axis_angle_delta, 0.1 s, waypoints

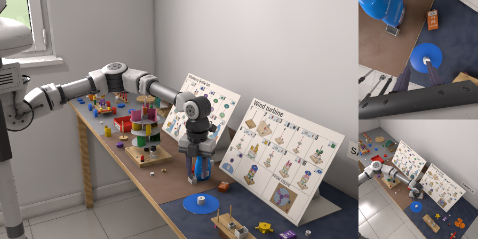R 589 -476 99, -1 0 -100, 28 -96 0, 40. Base. Camera -276 -1149 698, 71 61 -35, 65 -76 0

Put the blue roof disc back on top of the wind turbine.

position: -0.7 -1.8 -2.1; rotation: -0.26 -0.17 -0.95 1.7; gripper: 3.9
base: 0.0 0.0 0.0
